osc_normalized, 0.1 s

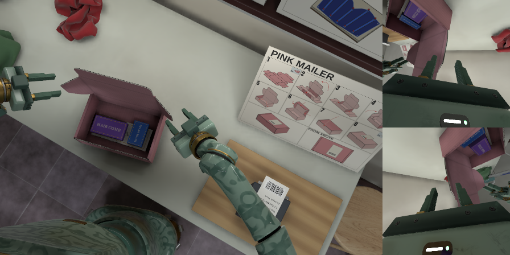R 462 -212 200, 57 60 -57, -72 69 2, 45. L 501 156 202, 44 -68 -58, 85 53 1, 45. Base. Camera 214 -305 1135, 24 5 -97, 17 -99 -1

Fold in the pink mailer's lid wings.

[0.043, -0.030, -0.019, -0.007, -0.001, 0.090, 0.17, 0.051, 0.026, -0.020, -0.001, 0.007, -0.090, 0.19, 0.000, 0.000, 0.000]
